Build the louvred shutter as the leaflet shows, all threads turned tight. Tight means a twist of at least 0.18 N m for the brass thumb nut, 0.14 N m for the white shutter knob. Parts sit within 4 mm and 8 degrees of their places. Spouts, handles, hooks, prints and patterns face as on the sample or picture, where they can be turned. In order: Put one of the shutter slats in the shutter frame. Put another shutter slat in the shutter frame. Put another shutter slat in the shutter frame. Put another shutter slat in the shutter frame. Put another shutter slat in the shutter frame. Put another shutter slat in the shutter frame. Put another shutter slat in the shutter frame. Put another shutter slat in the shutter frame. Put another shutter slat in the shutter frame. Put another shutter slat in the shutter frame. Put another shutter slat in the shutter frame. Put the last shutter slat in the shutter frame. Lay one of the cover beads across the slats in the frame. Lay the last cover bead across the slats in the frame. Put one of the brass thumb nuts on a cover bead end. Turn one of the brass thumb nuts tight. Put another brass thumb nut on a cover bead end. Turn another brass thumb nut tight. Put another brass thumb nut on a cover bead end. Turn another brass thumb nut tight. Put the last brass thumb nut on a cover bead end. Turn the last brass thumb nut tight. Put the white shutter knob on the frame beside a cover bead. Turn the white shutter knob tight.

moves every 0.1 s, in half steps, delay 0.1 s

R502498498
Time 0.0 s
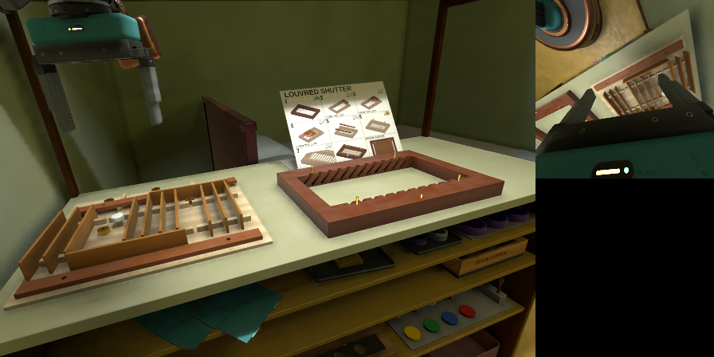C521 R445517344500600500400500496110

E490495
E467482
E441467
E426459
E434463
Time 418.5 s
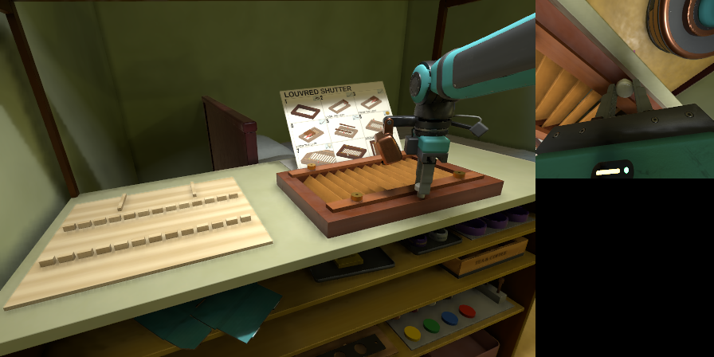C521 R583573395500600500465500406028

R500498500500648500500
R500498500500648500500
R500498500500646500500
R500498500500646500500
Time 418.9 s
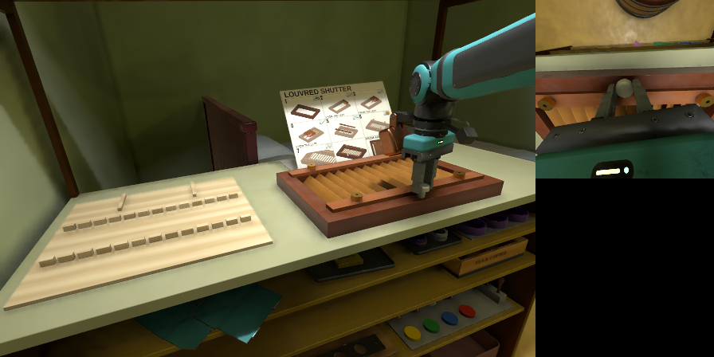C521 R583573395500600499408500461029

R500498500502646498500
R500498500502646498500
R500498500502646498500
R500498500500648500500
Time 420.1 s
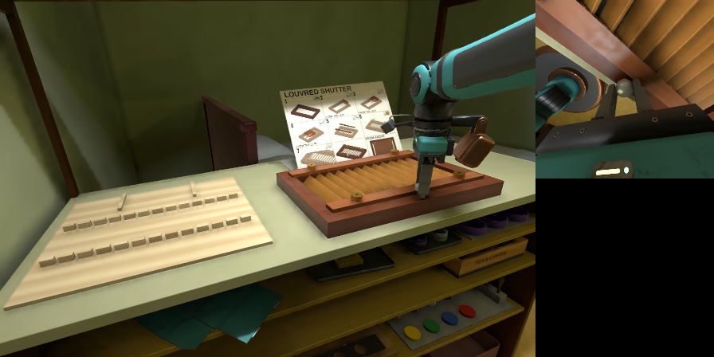C521 R583573395500600500543500590029

R502498499500632500500
R501498498500556500500
R501498498500470500511
R501498498500398500500
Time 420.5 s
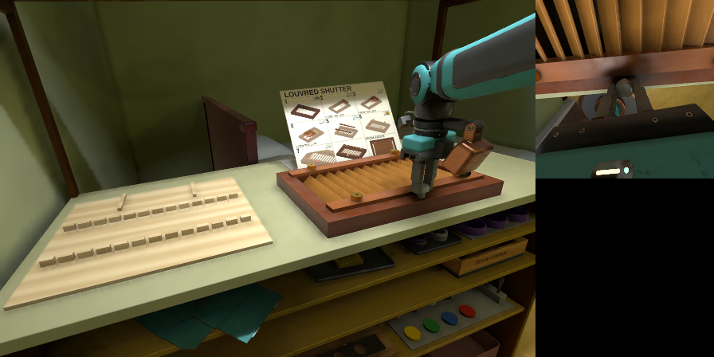C521 R583573395500600500592500540029

R501498498500364500500
R500498497500354500500
R499498499500352500500
R499498498500354500500
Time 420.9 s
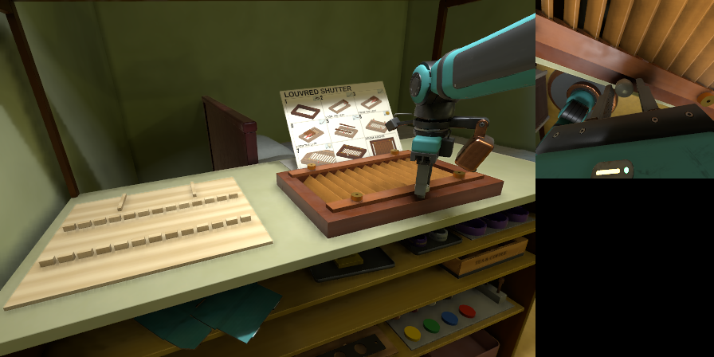C521 R584573396500600500551500586040

R499496498500354500500
R500496498500354500500
R500496498500352500500
R501498498502352501500
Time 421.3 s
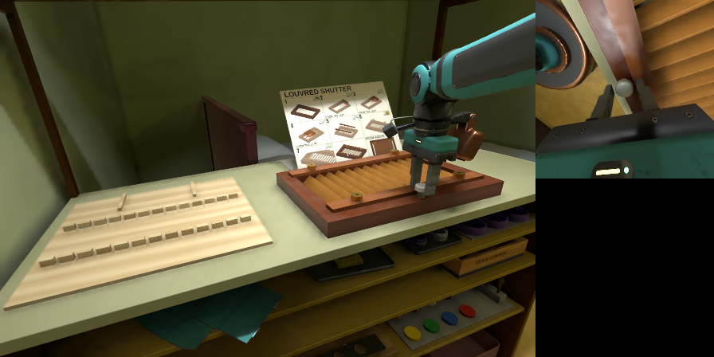C521 R583573396500600499474501596040

R501498498502352501500
R500498497502354501500
R500498497500354500500
R499498498500354500500
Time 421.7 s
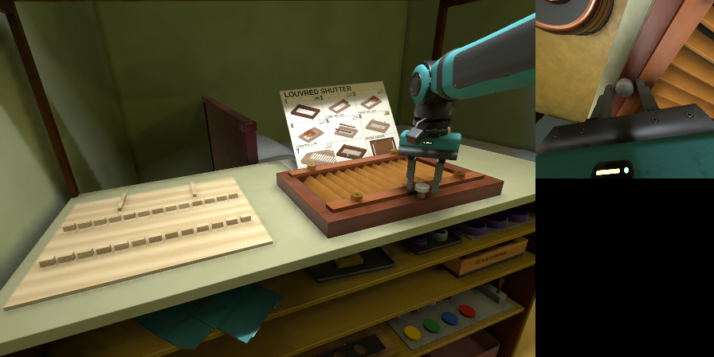C521 R584573396500600500412500547040

R499498498500354500500
R500498498500354500500
R500498498500354500500
R501498498500352500500
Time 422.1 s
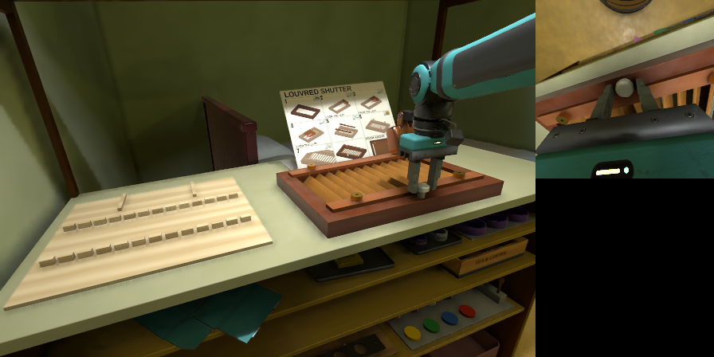C521 R583573396500600500405500469040

R501498498500352500500
R501498498499352502500
R499498498498354501500
R499498498500354500500
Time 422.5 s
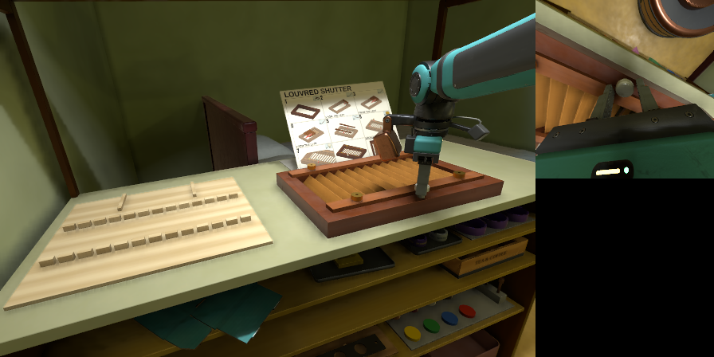C521 R584573395500600500457500410040

R500498498500354500500
R500498498500354500500
R500498498500352500500
R500498500500352500500
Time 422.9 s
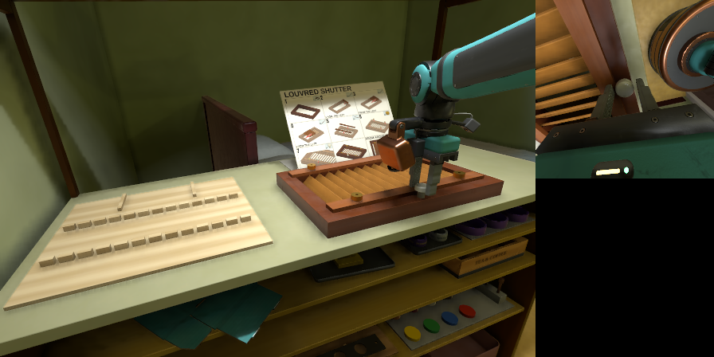C521 R583573395500600500535500406040

R501498498500360500500
R501498499500398500500
hold
R499498498
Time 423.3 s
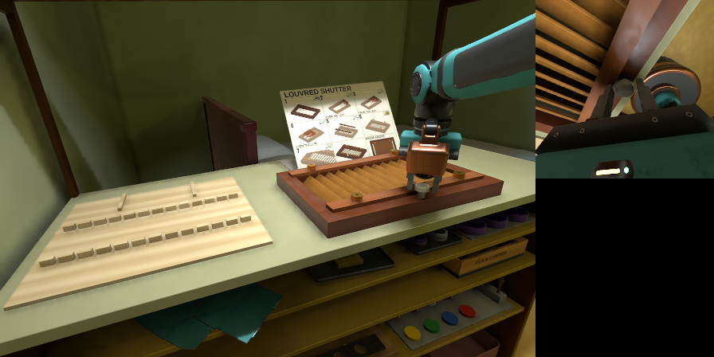C521 R584573396500600500590500457040

hold
hold
R499498498500500500500
hold
R499498498500524500485
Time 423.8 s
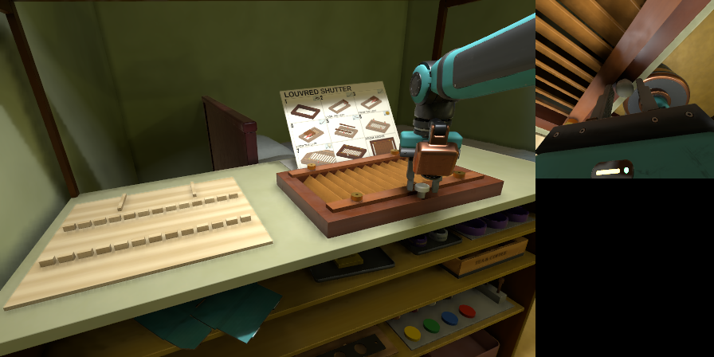C521 R583573396500600500594500465040

R499498498500566500500
R499498498500608500500
R499498498500634500500
R500498497500644500495
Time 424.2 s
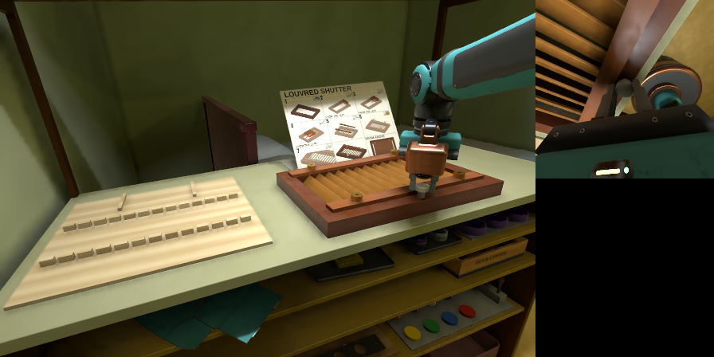C521 R583573396500600500581500442028

R500498497500648500500
R499498497500648500500
R501498498500648500500
R500498498500646500500
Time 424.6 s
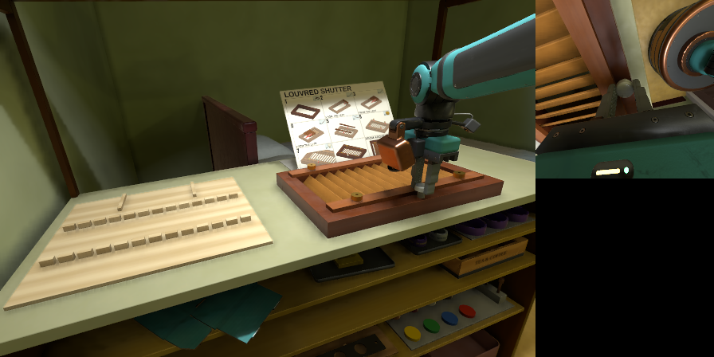C521 R584573395500600500515500401028

R500498498500646500500
R500498500500646500500
R500498500500648500500
R500498500500648500500
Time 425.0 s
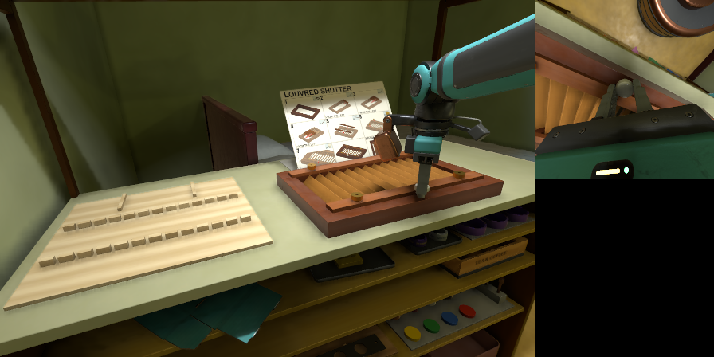C521 R584573395500600500439500421028

R500498500500648500500
R500498500500646500500
R500498500500646500500
R500498500502646498500
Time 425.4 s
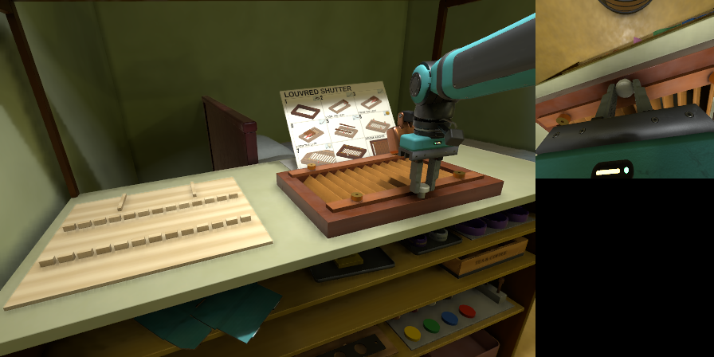C521 R583574395500600499401500489028

R500498500502648498500
R500498500501648498500
R500498500500648500500
R502498499500646500500
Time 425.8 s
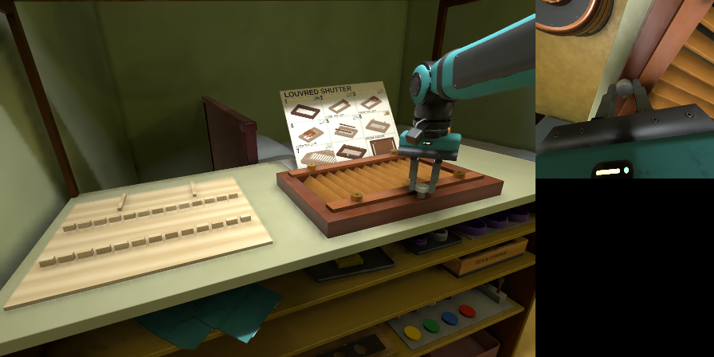C521 R583574395500600500424500565028

R501498498500646500500
R501498498501646498500
R502498499501648498500
R502498498500648498500
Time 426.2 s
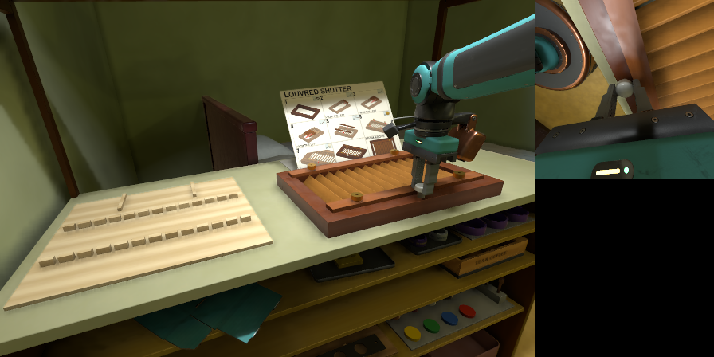C521 R583574395499600500494500600028

R502498500500648500500
R502498499500646500500
R502498499500646500500
R501498499500598500500
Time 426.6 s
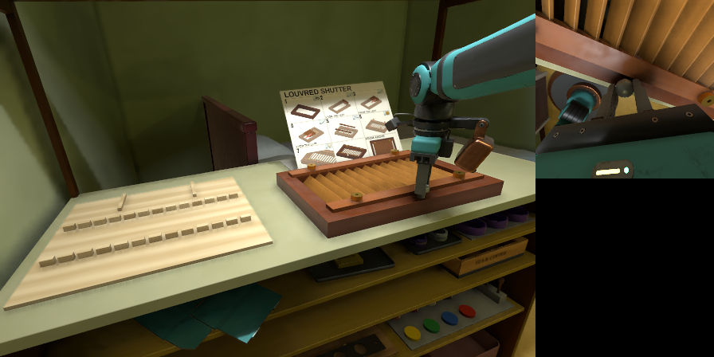C521 R583574396500600500568500573028

R501498498500514500500
R501498498500430500512
R501498498500378500500
R501498498500358500500
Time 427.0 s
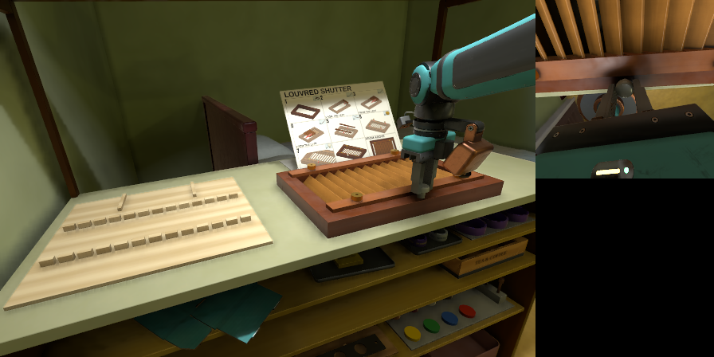C521 R583574396500600500586500552028

R500498497500354500500
R499498498500354500500
R499498498500354500500
R500498498500354500500
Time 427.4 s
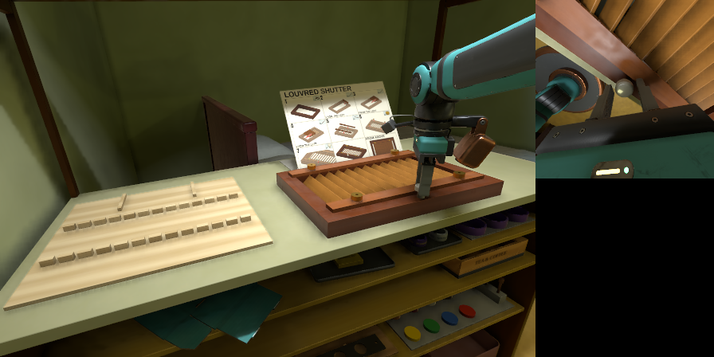C521 R584574396500600500524500597040

R500498498500354500500
R500498498502354500500
R501498498502354501500
R501498498502354501500
